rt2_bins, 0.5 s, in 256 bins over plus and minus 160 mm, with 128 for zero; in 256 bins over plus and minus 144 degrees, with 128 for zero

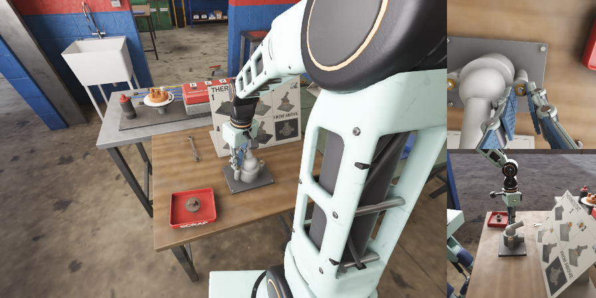R 429 75 957, 0 0 -100, -58 82 0, 17. Base. Camera 1 134 1458, 71 -1 -71, -2 -100 0

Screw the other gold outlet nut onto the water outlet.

0 128 128 137 128 128 131 224 128 128 128
